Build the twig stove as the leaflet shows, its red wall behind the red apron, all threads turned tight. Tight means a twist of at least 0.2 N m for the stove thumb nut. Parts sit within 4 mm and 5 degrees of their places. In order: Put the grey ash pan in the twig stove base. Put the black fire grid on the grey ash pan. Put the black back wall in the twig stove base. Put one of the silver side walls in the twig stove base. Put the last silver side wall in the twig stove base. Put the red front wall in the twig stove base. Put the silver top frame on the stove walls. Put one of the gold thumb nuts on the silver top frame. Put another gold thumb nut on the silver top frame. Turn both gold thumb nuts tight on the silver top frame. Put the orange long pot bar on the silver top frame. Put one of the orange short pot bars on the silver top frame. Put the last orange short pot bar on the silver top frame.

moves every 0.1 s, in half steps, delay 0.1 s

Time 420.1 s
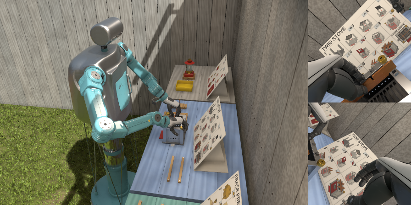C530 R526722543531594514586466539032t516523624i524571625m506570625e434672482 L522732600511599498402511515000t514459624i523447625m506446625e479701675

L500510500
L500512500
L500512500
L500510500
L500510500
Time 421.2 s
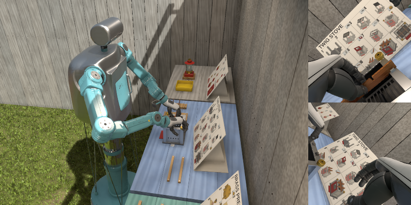C530 R526721543531594514586466539032t516523624i524571625m506570625e434672482 L522736599511599498402511515000t514460624i523447626m506446626e477702676

Lt500501500i500498500m500498500
Lt500501500i500498500m500498500
Lt500502500i500497500m500497500
Lt501507500i500493500m500493500
hold
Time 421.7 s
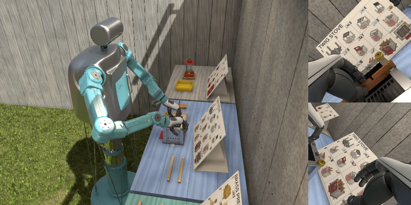C530 R526722543531594514586466539032t516523624i524571625m506570625e434672482 L522736600511599498402511515007t514464625i523442626m506441626e477702676

hold
hold
hold
hold
L500486500t500501500i500499500
L500462500
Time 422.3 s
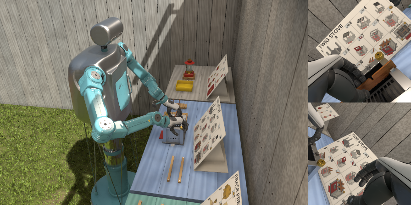C530 R526722543531594514586466539032t516523624i524571625m506570625e434672482 L522735600511599498402511515016t515469625i523438626m506437626e477702676

L500440508
L503430524e524478515
L508448552
L512486579
L513516600500502502500
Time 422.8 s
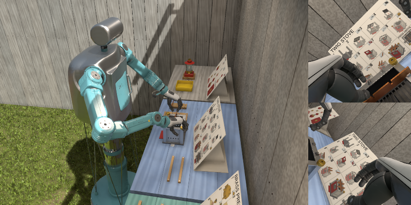C530 R526722543531594514586466539032t516523624i524571625m506570625e434672482 L523723610511599498402511515017t515469625i523437626m506437626e480698684

L512526606
L512530606e462468603
L514532604500500502500e463458597
L514530604500502502500
L514530604
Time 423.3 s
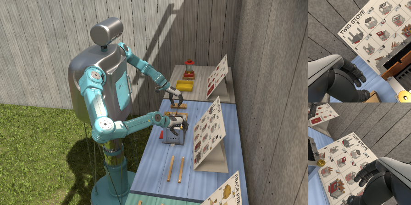C530 R526721543531594514586466539032t516523624i524571625m506570625e434672482 L527731638510600498402510517017t515469625i523437626m506437626e470689711

L514530604
L514532604
L514532606500502502500
L514530606
L514530604
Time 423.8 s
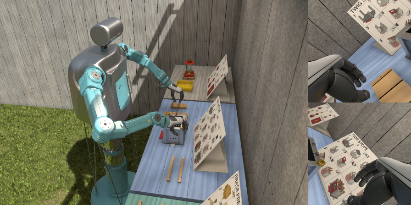C530 R526721543531594514586466539032t516523624i524571625m506570625e434672482 L531739666509600498402509518017t515469625i523437626m506437626e460674728

L514530604
L512536596500502500500
L511550584
L508566560
L502576528e503536485
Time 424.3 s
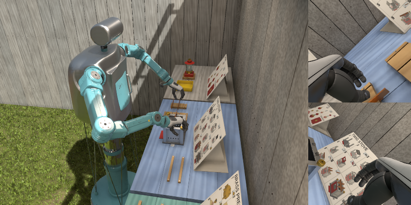C530 R526721543531594514586466539032t516523624i524571625m506570625e434672482 L534751690508600498402509519017t515469625i523437626m506437626e456668732

L499572506
L500556500
L500536500
L500516500
hold
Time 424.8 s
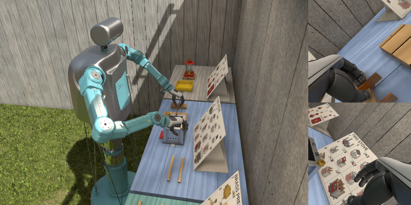C530 R526721543531594514586466539032t516523624i524571625m506570625e434672482 L534764691509600498402509519017t515469625i523437626m506437626e456676728

hold
Lt500495500i500506500m501506500
hold
Lt501494500i500506500m500506500
Lt500495500i500506500m500506500
Lt500495500i500506500m500506500
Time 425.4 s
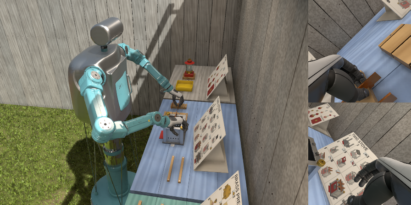C530 R526721543531594514586466539032t516523624i524571625m506570625e434672482 L534764690509600498402509519006t515464625i523443626m506444626e456676728

Lt500495500i500506499m500505499
Lt500497500i500503499m500503499
Lt501491497i499505498m499505497
Lt502484493i498509496m499509495
Lt502479490i497512495m499511493
Lm499511494
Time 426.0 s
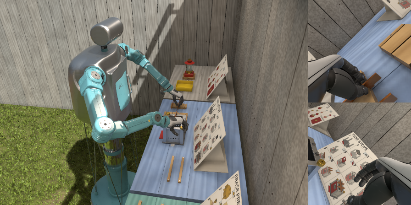C530 R526722543531594514586466539032t516523624i524571625m506570625e434673482 L534764690509600498402509519000t515460624i524448626m507447626e456677728

L500484500t502480492
L500460498
L497438488502506500500
L494428466500516500500
L489434445500526500500
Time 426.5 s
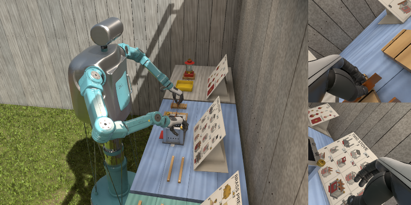C530 R526721543531594514586466539032t516523624i524571625m506570625e434672482 L534755689509600498403509522000t515461624i524449625m508448625e456669732

L488450429500532500500
L486462421500536502500
L485466419500538502500
L484468420498538500500
L484468420498538500500
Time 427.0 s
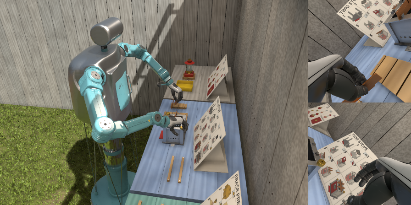C530 R526722543531594514586466539032t516523624i524571625m506570625e434673482 L530743669507600496414508551000t515461624i524449625m508448625e461666731

L485468419500538500500
L485468417500538500500t503479491i497509496
L485468419500538500500
L485466419500538500500
L485466419498538500500e544506469
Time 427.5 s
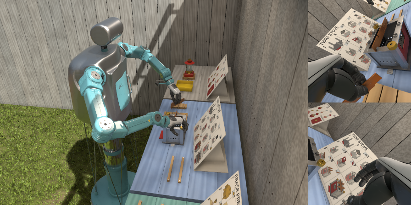C530 R526722543531594514586466539032t516523624i524571625m506570625e434673482 L525734647506600494437508578000t515460624i524448625m508448625e469669725

L484468420498538500500
L485468419500538500500
L485468419500538500500
L485466419500536500500
L485466419500536500500
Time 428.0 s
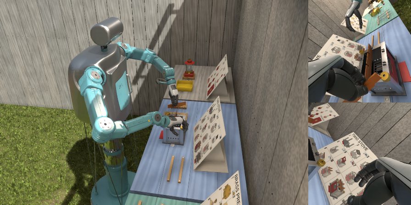C530 R526722543531594514586466539032t516523624i524571625m506570625e434672482 L521725625503600492468508595000t515460624i524448625m508448625e482672714

L485468419500538500500
L485468419499538502500
L485470419498536500500
L486474421500536500500
L487488433500530500500
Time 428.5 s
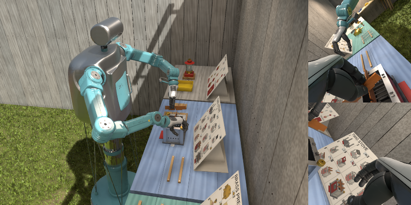C530 R526722543531594514586466539032t516523624i524571625m506570625e434672482 L517717603500600491503509600000t515460624i524448625m508448625e494673696

L490506449500522500500
L493526469500516500500
L496538484
L499542494
L500542498500500498500e495512495
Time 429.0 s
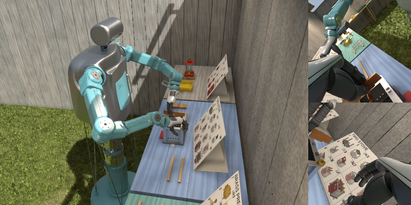C530 R526722543531594514586466539032t516523624i524571625m506570625e434672482 L514722593498600492518508598000t515460624i524448625m508448625e496677686

L500532500
L500514500
hold
hold
hold
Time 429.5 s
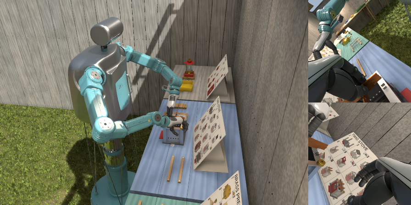C530 R526722543531594514586466539032t516523624i524571625m506570625e434672482 L514728593499600492519508598000t515460624i524448625m508448625e496678686

L500500500501498496500
L500500498504496493500
L500500498
L501502498
L500506500
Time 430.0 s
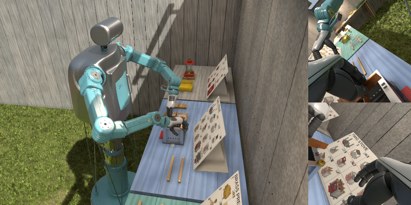C530 R526722543531594514586466539032t516523624i524571625m506570625e434672482 L514728593502600494517506598000t515460624i524448625m508448625e496678686

L500510500
L500512500t504479491
L500512500
L500510500
L500510500
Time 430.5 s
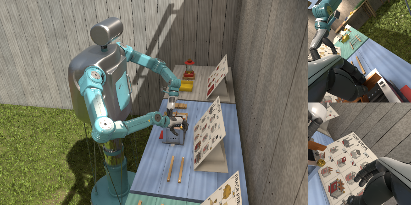C530 R526722543531594514586466539032t516523624i524571625m506570625e434672482 L515731593502600494517506598000t516460624i524448625m508448625e495679686

L500512500
L500512500
L500510502
L500510502500500498500
L500512500
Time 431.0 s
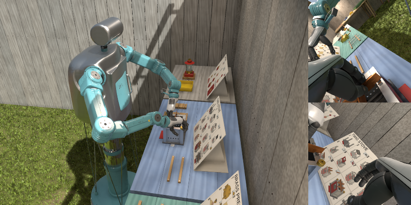C530 R526722543531594514586466539032t516523624i524571625m506570625e434672482 L515734593502600494517506598000t516460624i524448625m508448625e494680685

L500512500
L500510500
L498508500
hold
L500502500
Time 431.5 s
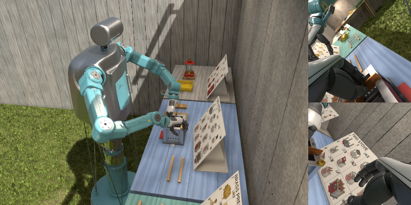C530 R526721543531594514586466539032t516523624i524571625m506570625e434672482 L514736593503600494517506598000t516460624i524448625m508448625e494682685

hold
hold
Lt502486495i498506498m498507497
L500502500t501497499i500501499m499502499
Lt500501500i500499500m500499500
Lt500501500i500499500m501499500
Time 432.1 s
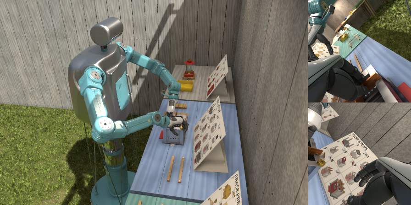C530 R526721543531594514586466539032t516523624i524571625m506570625e434672482 L514736593503600494517506598000t515461624i524447625m507447626e494682685

Lt500502500i500498500m501498500
Lt500502500i500498500m500498500
Lt500507500i500492500m500492500
Lm499492499
Lt500504500
